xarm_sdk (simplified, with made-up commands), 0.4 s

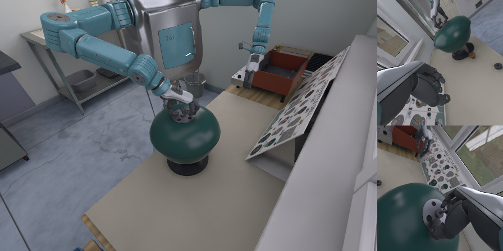R 506 -256 1043, 1 0 -100, 62 79 0, 19, tips 17 23 106, 17 70 108, 6 43 74. L 480 140 1002, 5 -9 -99, -54 84 -10, 30, tips 15 -24 125, 24 -69 126, 6 -69 125. Base. Camera 947 -547 1492, -60 42 -68, 61 79 -5
right.set_servo_cartesian([505.9, -256.1, 1043.4, 179.7, 0.5, 142.0])
right.set_gripper_position(169)
right.move_thumb(16.9, 22.8, 106.3)
right.move_index(17.0, 70.4, 107.8)
right.move_middle(6.4, 43.4, 73.9)
left.set_servo_cartesian([480.3, 140.4, 1001.8, -174.3, -0.1, -147.2])
left.set_gripper_position(267)
left.move_thumb(14.9, -24.2, 124.8)
left.move_index(24.3, -69.3, 125.6)
left.move_middle(6.2, -69.3, 125.4)
base.move(0.0, 0.0, 0.0)

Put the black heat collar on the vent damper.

right.set_servo_cartesian([494.1, -245.7, 1061.0, 179.7, 0.5, 142.0])
right.set_gripper_position(172)
right.move_thumb(17.0, 22.8, 106.2)
right.move_index(16.7, 70.2, 107.8)
right.move_middle(6.4, 43.7, 73.5)
left.set_servo_cartesian([480.4, 140.4, 1001.5, -174.3, -0.1, -147.2])
left.set_gripper_position(264)
left.move_thumb(14.9, -24.5, 124.7)
left.move_index(24.3, -69.2, 125.6)
left.move_middle(6.6, -69.8, 125.3)
base.move(0.0, -0.1, 0.0)
